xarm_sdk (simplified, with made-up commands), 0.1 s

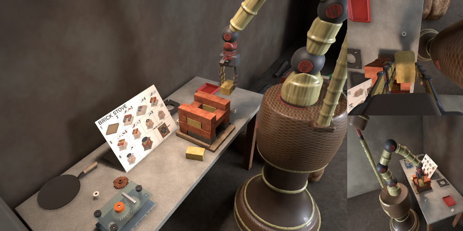R 361 -127 269, -1 -2 -100, -94 35 0, 54. Base. Camera 356 1072 949, 21 -78 -59, -98 -20 -9
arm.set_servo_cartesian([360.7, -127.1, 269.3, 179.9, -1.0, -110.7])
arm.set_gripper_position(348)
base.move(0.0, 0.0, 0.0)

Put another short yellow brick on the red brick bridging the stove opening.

arm.set_servo_cartesian([382.6, -74.5, 275.5, 180.0, -0.3, -113.2])
arm.set_gripper_position(260)
base.move(0.1, 0.0, 0.0)
